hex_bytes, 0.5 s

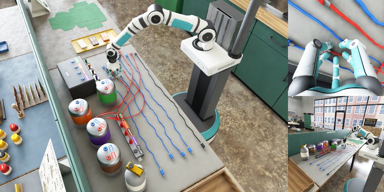R -235 1270 1247, 0 100 0, 15 0 -99, 38, tips 0 -27 147, 26 -8 146, 16 22 146, -16 22 146, -25 -8 146. Base. Camera 1285, 0 78 63, 100 0 0

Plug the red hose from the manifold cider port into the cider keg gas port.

800800800800800800F7D8008B97C572F8447AE78074D7AF87F74D7AE8D483C7AB800800800
